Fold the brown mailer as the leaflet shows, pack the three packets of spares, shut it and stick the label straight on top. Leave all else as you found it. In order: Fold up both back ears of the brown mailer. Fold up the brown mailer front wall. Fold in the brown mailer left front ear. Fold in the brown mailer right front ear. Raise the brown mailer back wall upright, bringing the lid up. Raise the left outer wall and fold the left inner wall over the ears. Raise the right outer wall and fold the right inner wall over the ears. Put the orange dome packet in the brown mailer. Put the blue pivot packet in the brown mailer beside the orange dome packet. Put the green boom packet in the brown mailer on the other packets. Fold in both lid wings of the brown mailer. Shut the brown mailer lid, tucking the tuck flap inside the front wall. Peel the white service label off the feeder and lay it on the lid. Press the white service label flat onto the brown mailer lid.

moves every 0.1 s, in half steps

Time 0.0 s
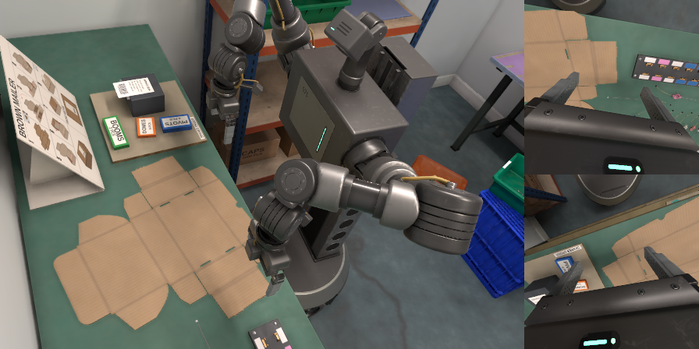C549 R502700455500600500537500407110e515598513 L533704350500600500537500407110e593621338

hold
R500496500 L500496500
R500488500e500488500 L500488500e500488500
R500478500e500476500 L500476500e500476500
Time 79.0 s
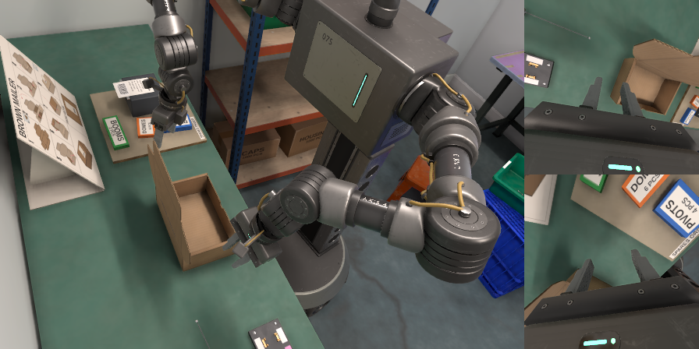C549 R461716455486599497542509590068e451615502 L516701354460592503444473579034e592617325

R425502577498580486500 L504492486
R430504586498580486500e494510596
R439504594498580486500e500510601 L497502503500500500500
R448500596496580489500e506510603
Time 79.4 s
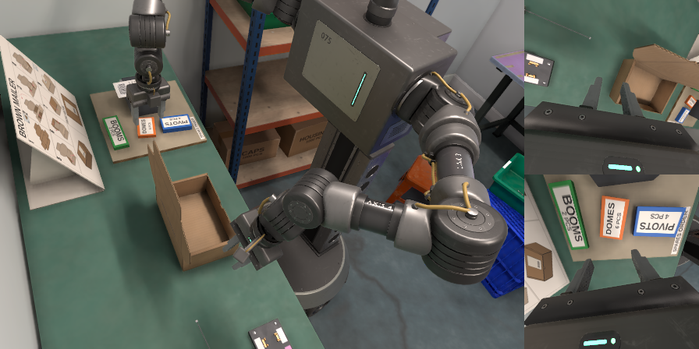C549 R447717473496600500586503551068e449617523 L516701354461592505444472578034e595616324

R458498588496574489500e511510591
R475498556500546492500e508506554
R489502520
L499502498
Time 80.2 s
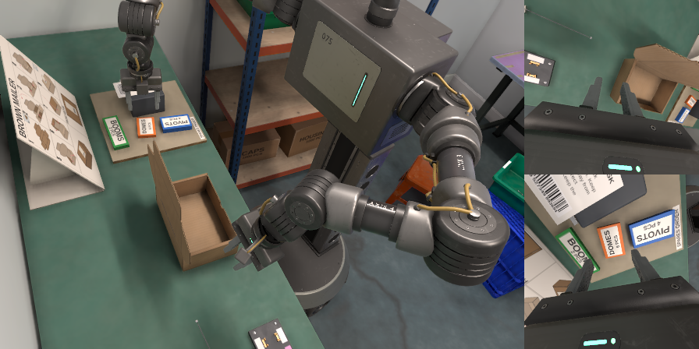C549 R442717483500600500597500526068e451619536 L516700353460592504444472578034e595617324

L503498503
L504498501
hold
hold
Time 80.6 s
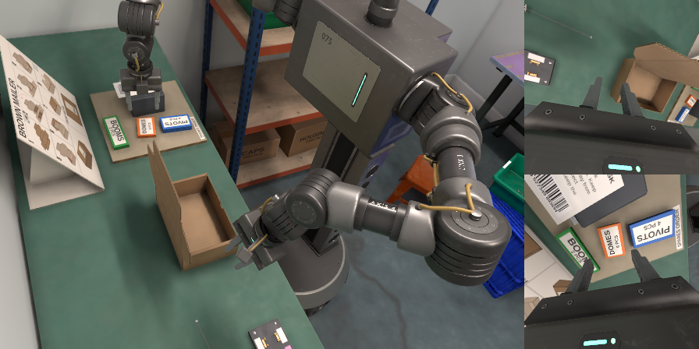C549 R442717483500600500597500526068e451619536 L517700353460592504444472578034e596616324

L501500502
hold
R502518499
R503550497
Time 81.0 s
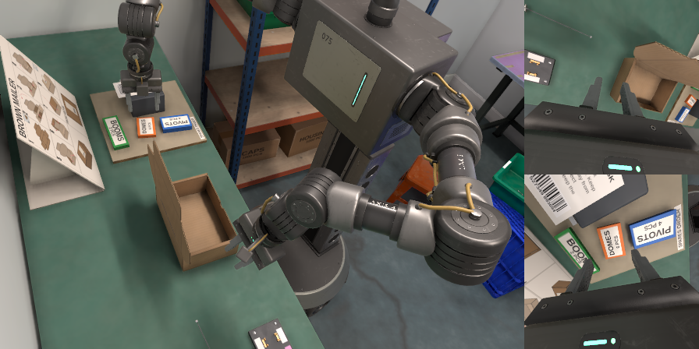C549 R442719483500600500597500526068e451620536 L517700354460592504444472578034e596616324

R503574497e492556488
R501578497e493560492
R502572499
R502562499
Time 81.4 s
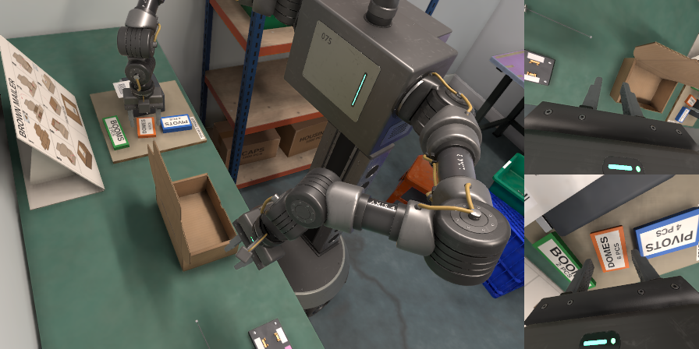C549 R443735482500600501597500526068e449631533 L517700354460592504444472578034e596616324

R502546499
R500522500
hold
hold
R502500499500500500497
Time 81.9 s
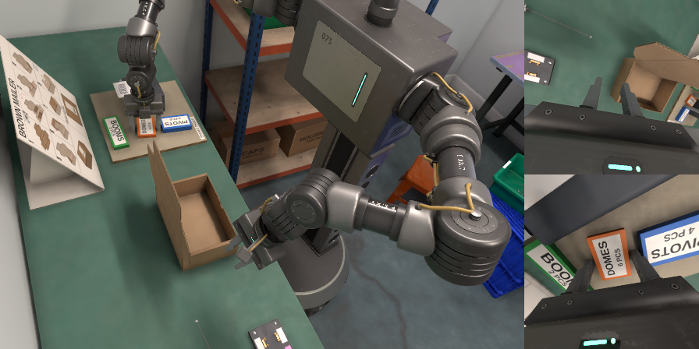C549 R443739482500600500597500526068e449634532 L517700354460592504444472578034e596616324

hold
hold
hold
R501498502500500500497
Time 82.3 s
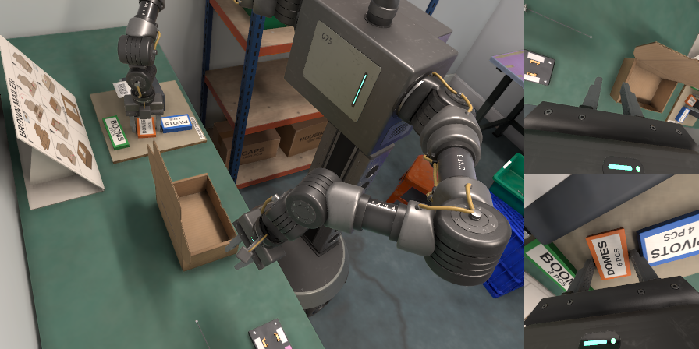C549 R443739482500600500597500526062e449634531 L517700354460592504444472578034e596616324

hold
R500500500500500500497
hold
R500500500500500500497
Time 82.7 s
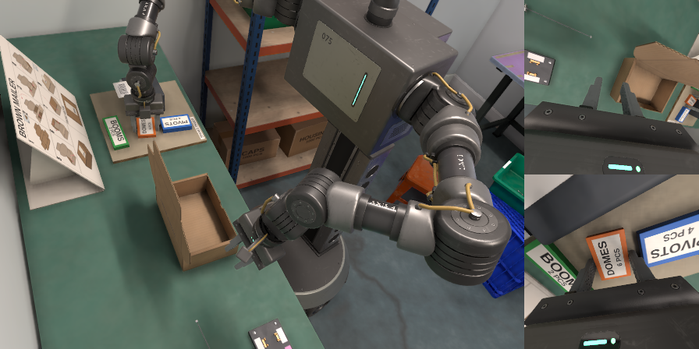C549 R443739482500600500597500526056e449634531 L517700354460592504444472578034e596616324

hold
R500500500500500500497
R500500500
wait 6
R503498501
R503498503
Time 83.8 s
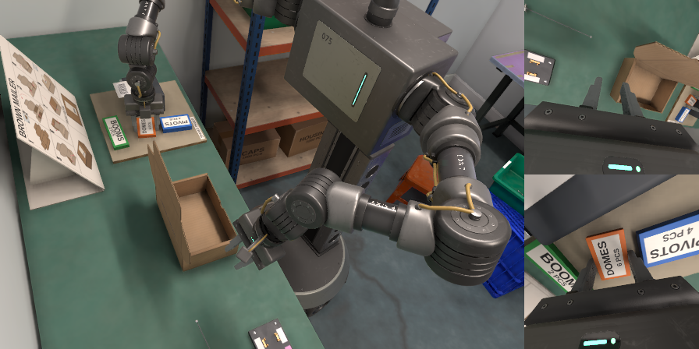C549 R443739482500600500597500526055e449634532 L517700354460592504444472578034e596616324

hold
hold
hold
R500450500
R501402497
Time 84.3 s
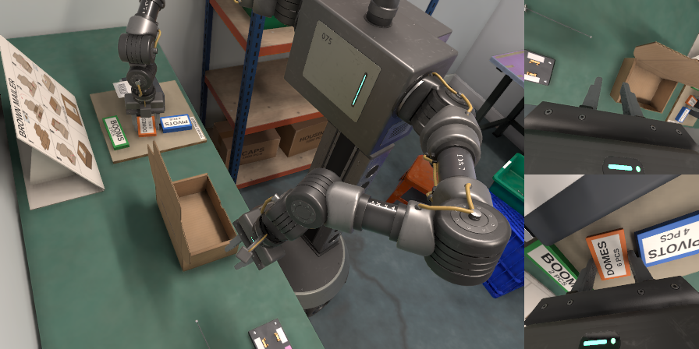C549 R443736483500600501597500526055e449633533 L517700354460592504444472578034e596616324

R512382486498498501500e506432513
R529398470500496500500e503440489
R547438442500494500500e497458455
R564476415501490502500
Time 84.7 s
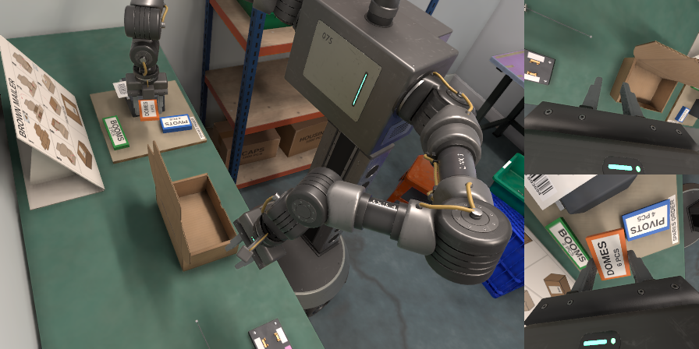C549 R448716476499600499596501528055e450621531 L517700354460592504444472578034e596616324

R575498404501488502500
R577500403499488503500
R577500405498490501500
R577500403498490501500e512498383
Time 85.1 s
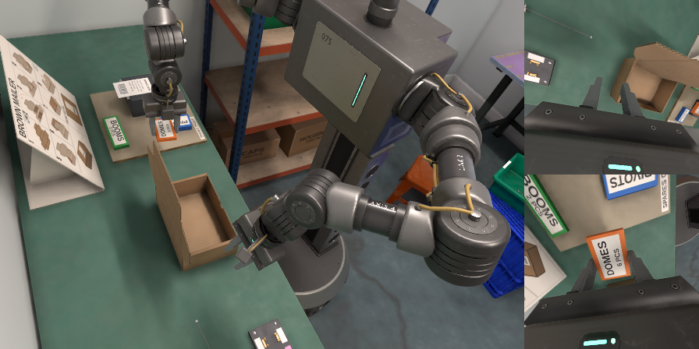C549 R464715456498600499593502536055e449620509 L517700354460592504444472578034e596616324

R571502403500490500500e520498381
R566502396500492500500e528500380
R559502394e537504384
R555500393500498500500e540504393
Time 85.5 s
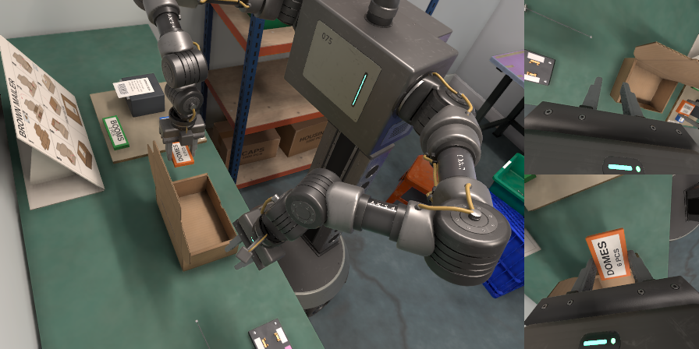C549 R478716435498600499591503541055e455620484 L517700354460592504444472578034e596617324

R554498391499498498500e551506392
R552500390499496498500e556508397
R552502390e562512401
R552500390499498498500e569508405
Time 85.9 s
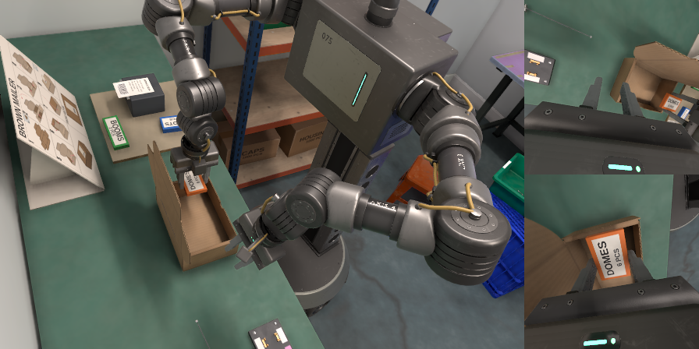C549 R489716411499600500590501543055e466622462 L517700354460592504444472578034e596616324

R552502390499498498500
R551508392499498498500
R541538416
R528574441500498500500
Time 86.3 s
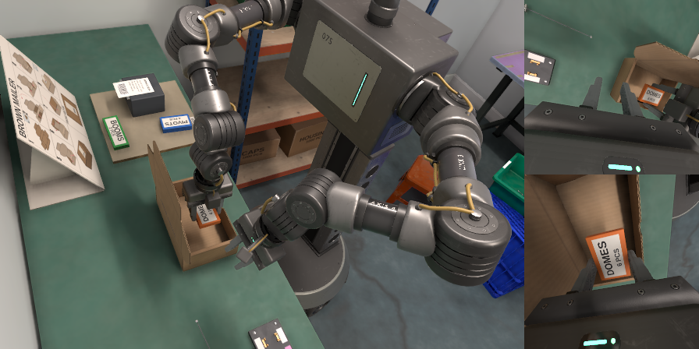C549 R499719390500600500590500544055e483626444 L517700354460592504444472578034e596616324

R513604469
R501610491
R497582503
R497546503
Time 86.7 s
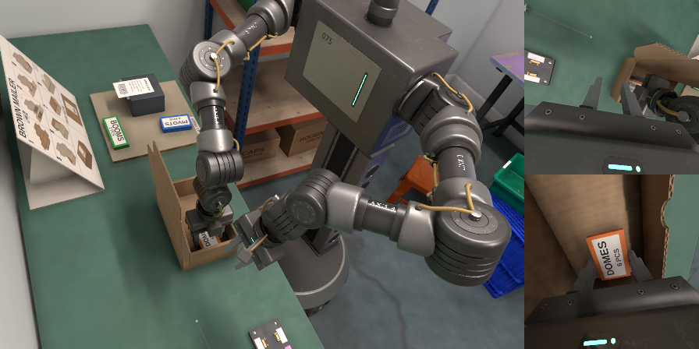C549 R501739386500600501590499544055e490641439 L517700354460592504444472578034e596616324

hold
R501504502
hold
hold
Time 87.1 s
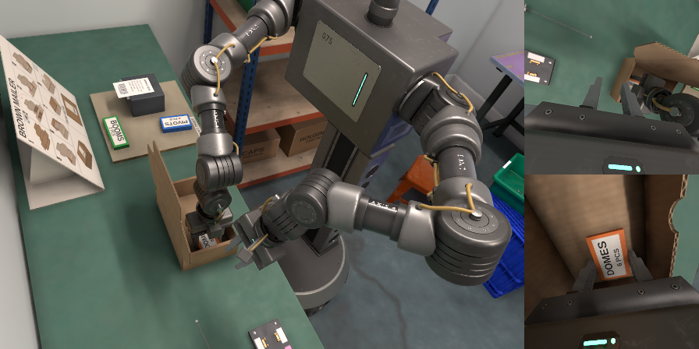C549 R501741386500600500590500544055e490643439 L517700354460592504444472578034e596616324

R498500501500500500514
hold
hold
hold
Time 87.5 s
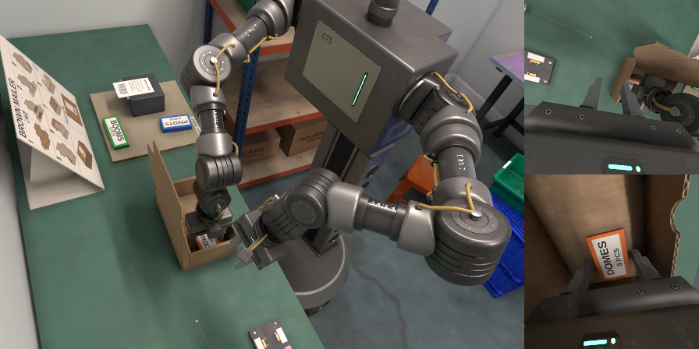C549 R501741386500600500590500544069e490643439 L517700354460592504444472578034e596616324

R500490500e499486498
R501446502e487456506
R499396504e476424511
R494380523500498500500e462412526
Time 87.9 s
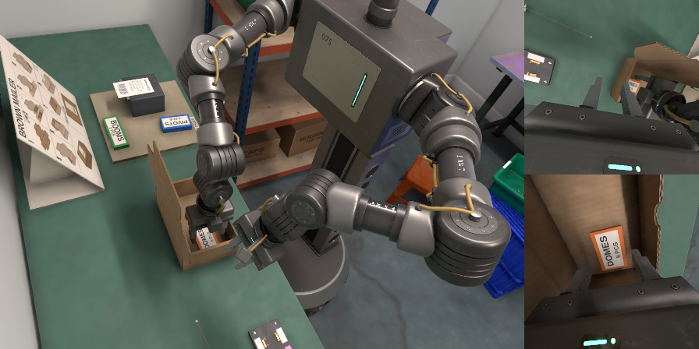C549 R501730386500600500590500544069e488635440 L517700353460592505444472578034e596617324

R487398546500492500500e448422543
R473438582500474500500e430438565
R461478610502456499500
R455498625502448499500
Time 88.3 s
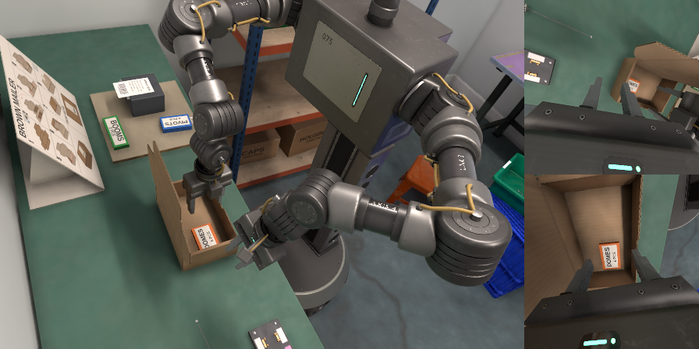C549 R496716401499600500581501559069e474621452 L517700354460592505444472578034e596617324

R455500631501448497500
R457502631501450497500
R458502630502452499500
R458502628500452500500e448486610
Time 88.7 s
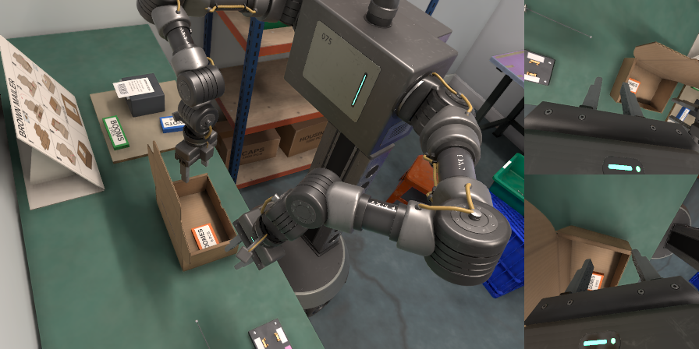C549 R487717428500600500554500584069e459619474 L517700354460592505444472578034e596617324

R458502628500452500500e454484617
R456502629502452499500e462488621
R456500629502452499500e470494626
R458500628502452499500e478498632
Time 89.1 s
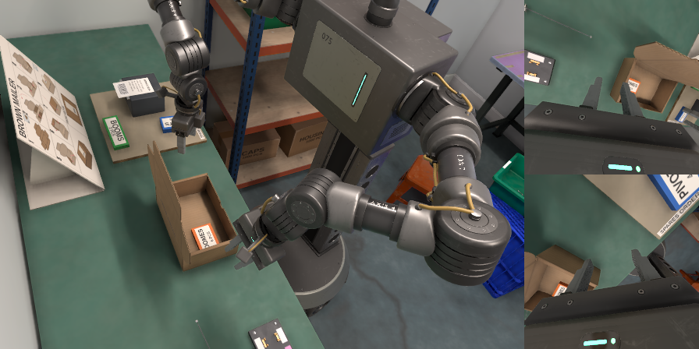C549 R479717452500600500526500597069e451616500 L517700354460592505444472578034e596616324

R456502629501452502500e487502642
R457502626501452502500
R459506624500452500500e508528656
R465530605502450499500e512548628
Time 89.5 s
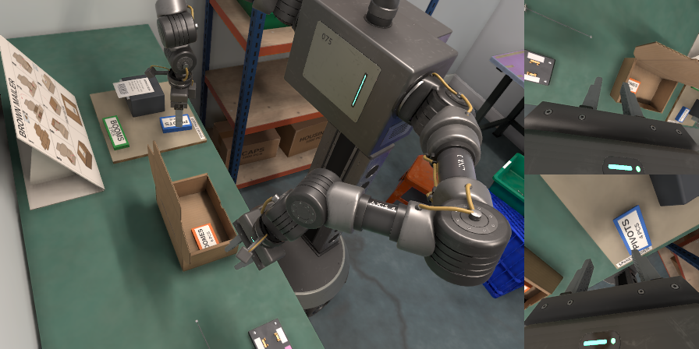C549 R469717481500600499487501599069e450619532 L517700354460592505444472578034e596616324

R474556577502452499500e512554580
R486546542503468501500e506532540
hold
hold
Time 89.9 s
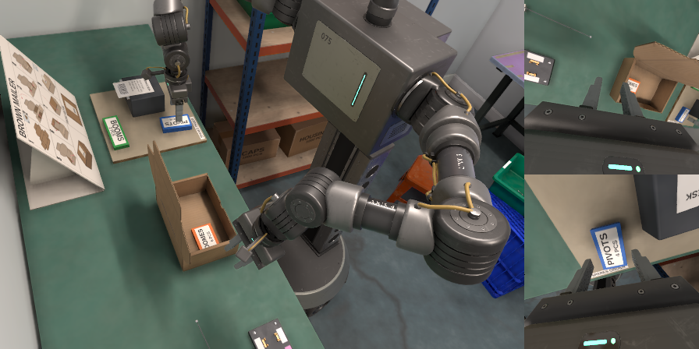C549 R465725492500600500465500593069e452626543 L516700354460592504444472578034e596617324

R501498497500500500500
hold
hold
R499530498
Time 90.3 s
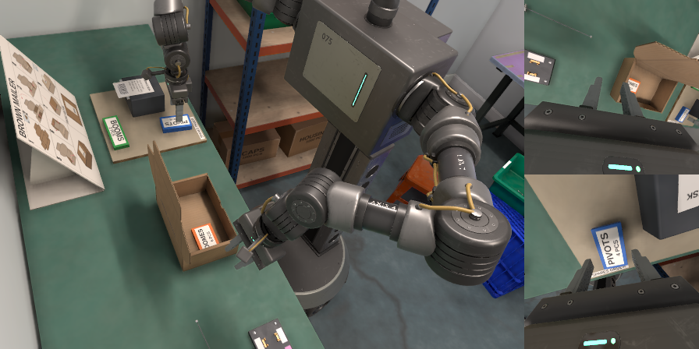C549 R465725492500600500464500593069e452626543 L517700354460592504444472578034e596617324

R499558498e496550495 Le500498500
R499568498e497560497
R498558501e498542494
R501534502e499520496
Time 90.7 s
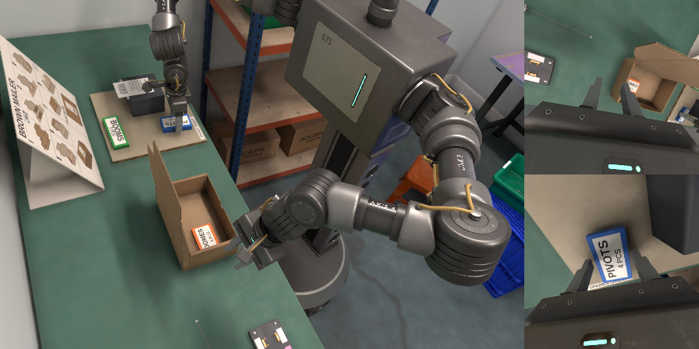C549 R465738492500600500465500594069e451636541 L517700354460592504444472578034e596616324

hold
hold
R500498500500500500497
R500500500500500500496
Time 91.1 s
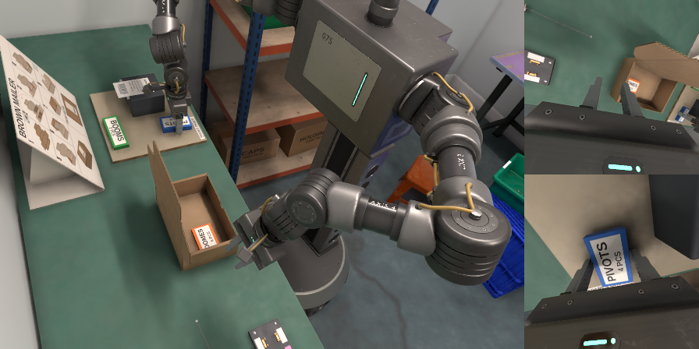C549 R465739492500600500464500593069e451636541 L517700354460592505444472578034e596616324

hold
R500500500
hold
R500498500500500500497
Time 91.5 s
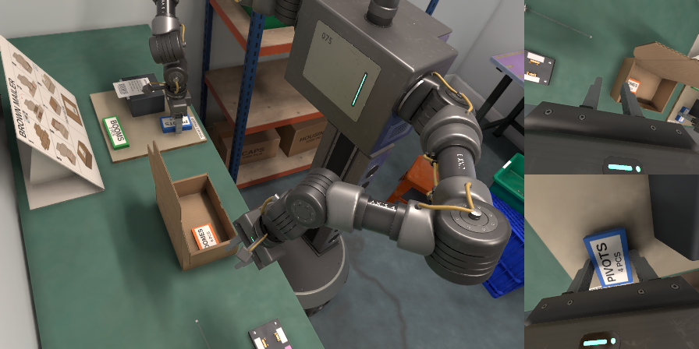C549 R465739492500600500464500593065e451636541 L517700354460592504444472578034e596616324

hold
R500500500500500500497
hold
R500500500500500500497
hold
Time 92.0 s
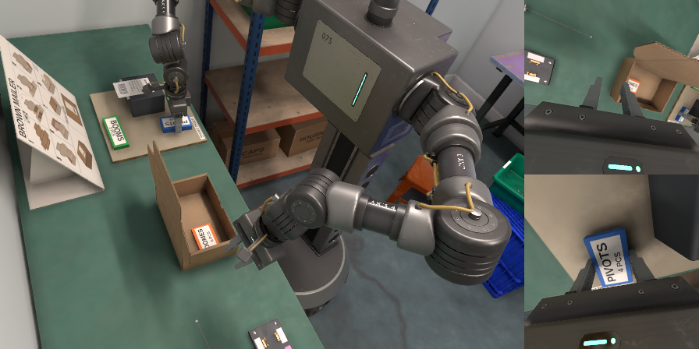C549 R465739492500600500464500593058e451636541 L517700354460592504444472578034e596616324

hold
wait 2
R504450499500506500500
R508402498500516500500
R516388485498536501500
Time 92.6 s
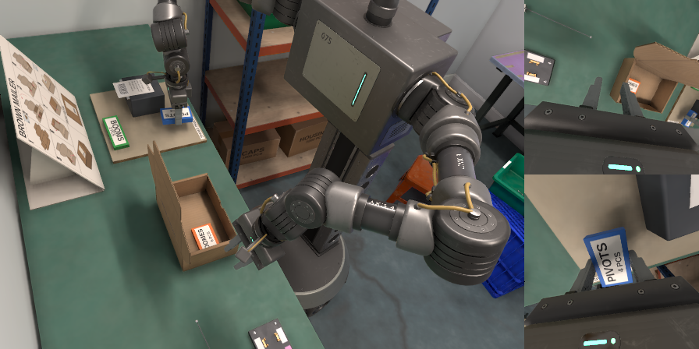C549 R466726491500600500472500596058e451631543 L516700354460592504444472578034e596616324

R523404466498558501500e498442473
R522442430498568501500e488454420
R517474399500572500500
R513494381500570500500
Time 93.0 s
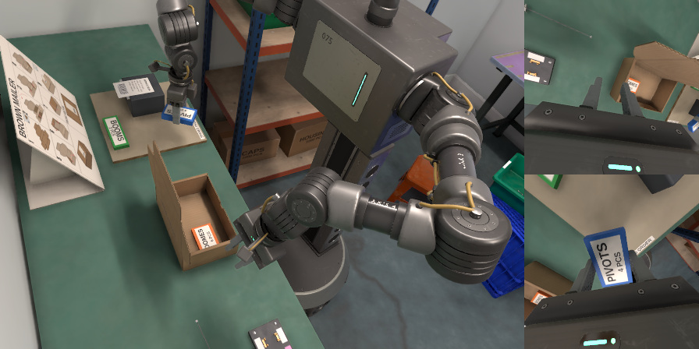C549 R470716475499600499521501598058e449622530 L517700354460592504444472578034e596616324

R514498376498568501500
R515498380498568501500
R518496381498568501500
R522496380498560501500e521498378
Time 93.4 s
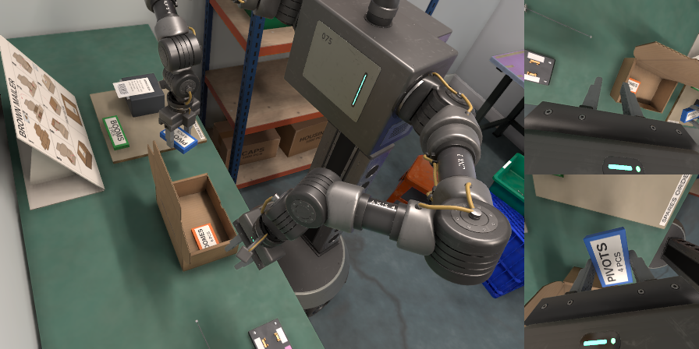C549 R474716450498600499564502577058e450622502 L517700354460592504444472578034e596616324

R531498382498550501500e529500382
R540500385499538498500e536502386
R549502389499530498500e545490388
R552502390499528498500e554490389
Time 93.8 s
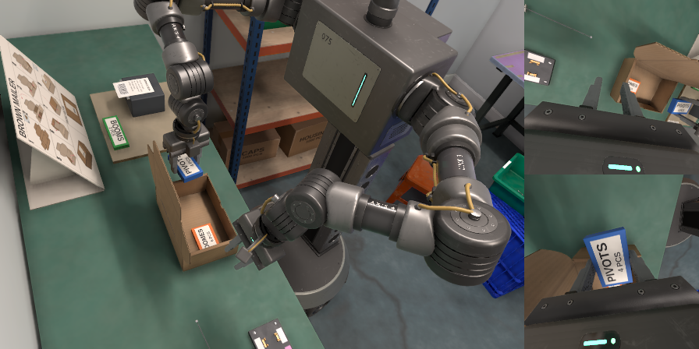C549 R482716425499600500583501556058e457621478 L517700354460592504444472578034e596616324

R549508395499526498500e553506402
R541538414499520498500e548536418
R527572439499514498500e539560438
R513602469
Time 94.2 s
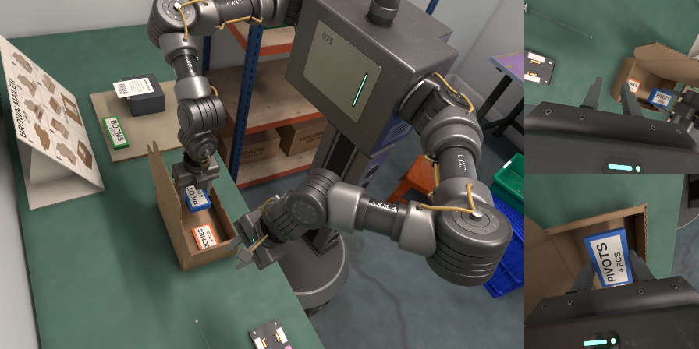C549 R490726409500600501590500544058e468627459 L517700353460592505444472578034e596616324

R501610491
R499582503498500501500
R497544505
R499516504
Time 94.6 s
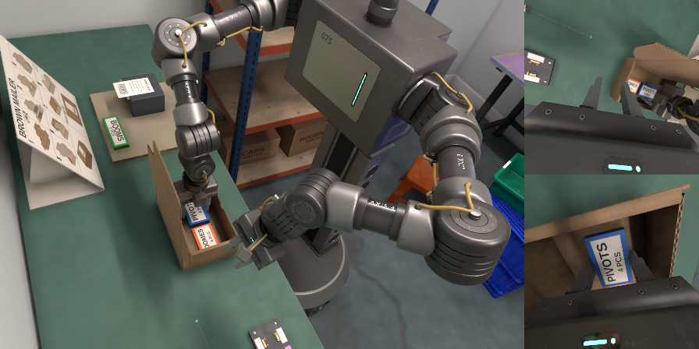C549 R490741408500600500590500544058e470640457 L517700354460592504444472578034e596616324

R501504502
hold
hold
R500500500500500500513
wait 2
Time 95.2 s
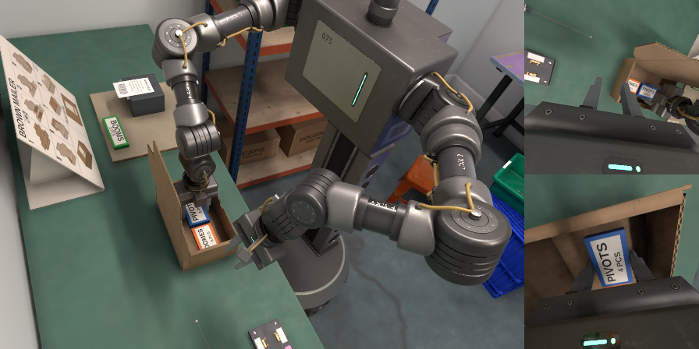C549 R490741408500600500590500544063e470640457 L517700354460592504444472578034e596616324

hold
hold
hold
R501472502
R501420502
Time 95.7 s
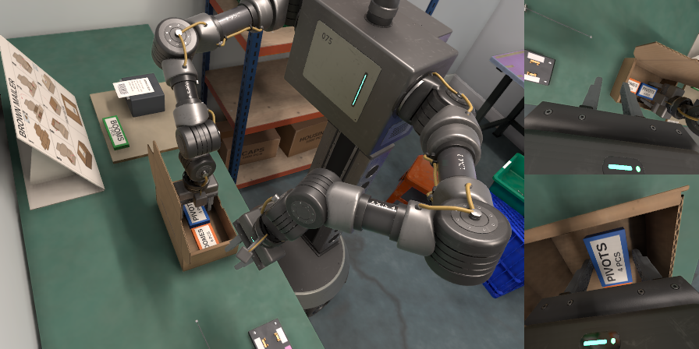C549 R490740409500600500590500544071e470639457 L517700354460592505444472578034e596616324

R495386512500500500497
R490384528
R475414556501500502500
R456458589499500503497
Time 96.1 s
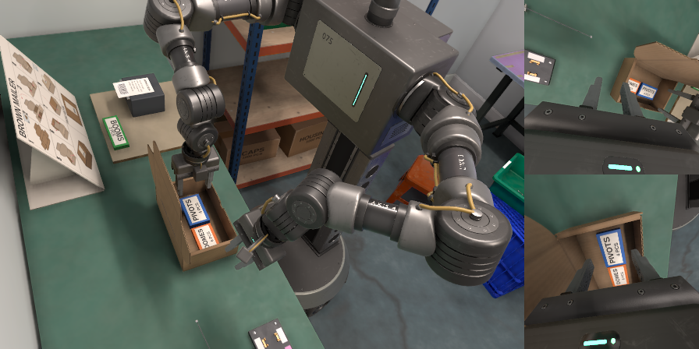C549 R488718414499600499590501544068e464624465 L517700354460592505444472578034e596616324

R444490611499500503500
R440500619499498504497e450490610
R437500614499498504500e458488614
R429500608501498502497e464490620
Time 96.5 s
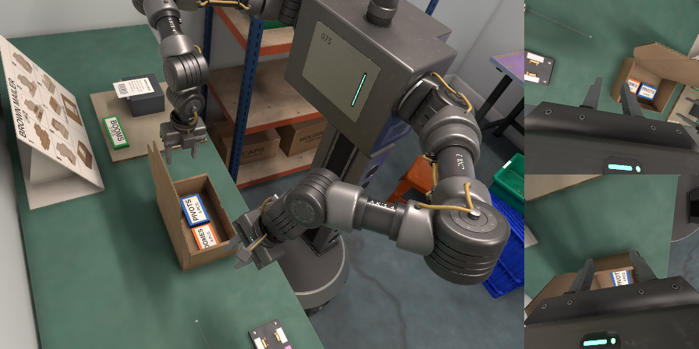C549 R475716438496600498589504545062e453622488 L516700354460592505444472578034e596616324

R417500597
R406500588
R398500582501498497500
R396500576
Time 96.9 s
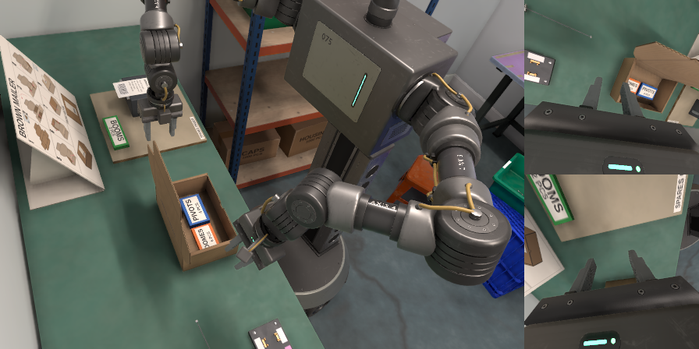C549 R459716455497600498589504546059e449622512 L517700354460592505444472578034e596616324

R390500570503498497500e500496567
R387500560e501494546
R384500550501498497500e501500525
R383500549501498497500e500502508
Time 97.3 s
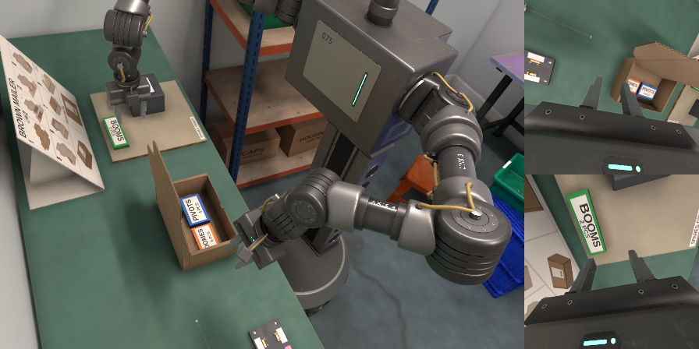C549 R436716469499600499588501547059e449622523 L517700354460592504444472578034e596616324

R405500540
R451498519
hold
hold
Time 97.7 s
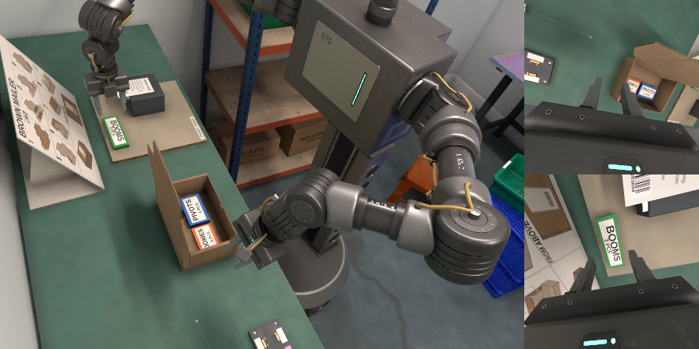C549 R420716475501600500588500548059e449622523 L517700354460592504444472578034e596616324

hold
hold
R501534497
R503568495
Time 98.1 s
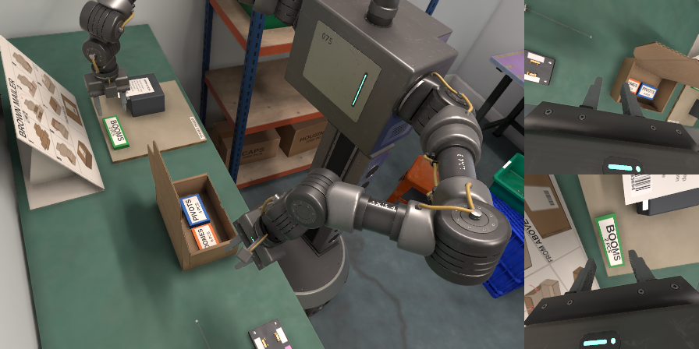C549 R421719475500600500588500548059e448623523 L517700354460592504444472578034e596616324

R505582494
R503576495
R502566499
R500556500
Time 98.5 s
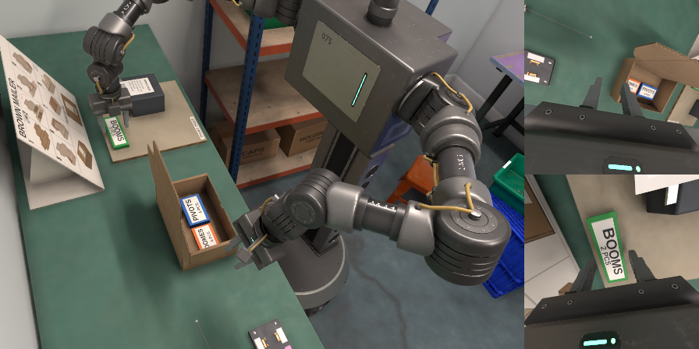C549 R421735474500600500588500548059e448633519 L517700354460592504444472578034e596616324

R500532500
R502512499
hold
R500500500500500500497
R501500502500500500496
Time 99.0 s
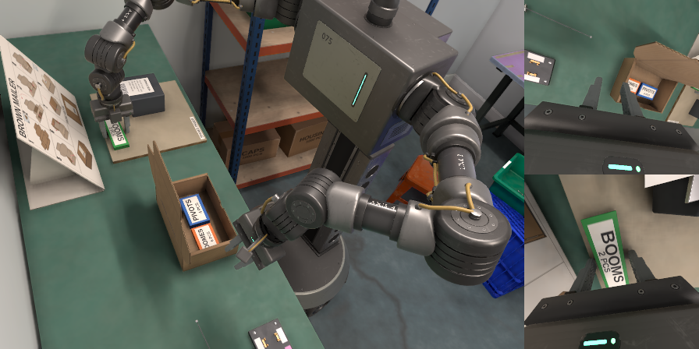C549 R421739474500600500588500548059e448636518 L517700354460592504444472578034e596616324

hold
hold
R500498500500500500497
hold
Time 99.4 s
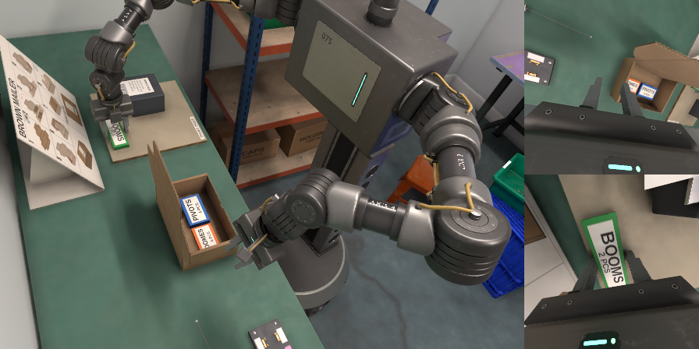C549 R421739474500600500588500548052e448636518 L517700354460592504444472578034e596616324

R500500500500500500497
R500500500
R500500500500500500497
hold
